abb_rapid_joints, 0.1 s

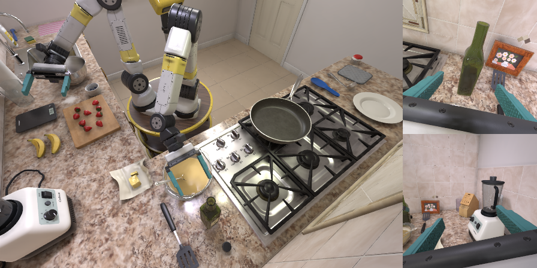R joints 37 -17 -20 135 81 74 39, 437 -306 1282, 90 42 -10, 43 -86 26, 110. L joints 0 12 1 130 -109 47 -46, 606 327 1089, 62 60 -50, 70 -72 0, 110. Camera 844 415 1732, -58 -14 -80, -21 98 -2
T_ROB_R: MoveAbsJ [36.7,-17.1,-20.1,135.0,81.4,73.8,38.9], vmax, fine, tool0;
T_ROB_R: g_MoveTo 110.0;
T_ROB_L: MoveAbsJ [-0.3,11.7,0.7,130.3,-109.0,46.6,-46.4], vmax, fine, tool0;
T_ROB_L: g_MoveTo 110.0;

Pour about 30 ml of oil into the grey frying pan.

T_ROB_L: MoveAbsJ [0.0,12.6,0.5,129.5,-109.4,46.5,-46.1], vmax, fine, tool0;
T_ROB_L: g_MoveTo 107.0;
